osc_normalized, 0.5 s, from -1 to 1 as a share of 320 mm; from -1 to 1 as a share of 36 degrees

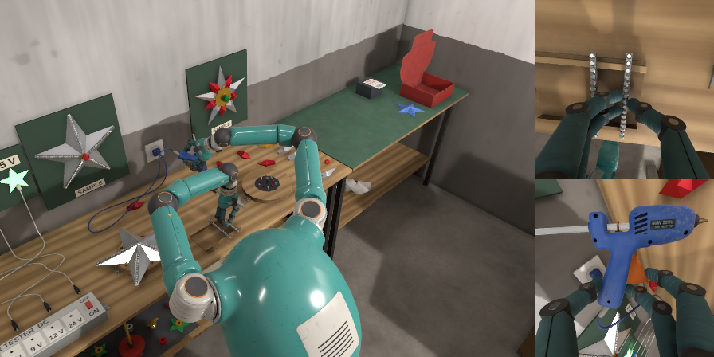R 710 -177 173, 68 27 -68, -73 29 -62, 40, tips 0 -38 146, 12 34 147, -12 4 147. L 443 -158 30, 0 6 -100, 4 -100 -6, 6, tips 0 12 146, 12 -11 147, -12 -11 147. Base. Camera -544 591 1223, 56 -55 -62, -69 -73 2

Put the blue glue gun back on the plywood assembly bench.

[0.000, 0.000, 0.000, 0.000, 0.000, 0.000, 0.61, 0.000, 0.000, 0.000, 0.000, 0.000, 0.000, 0.000, 0.000, 0.000, 0.001, 0.031, 0.177, -0.001, 0.008, 0.000, 1.00, 0.000, -0.034, -0.020, 0.000, 0.021, -0.012, 0.000, 0.022, -0.013, 0.000, 0.000, 0.000]
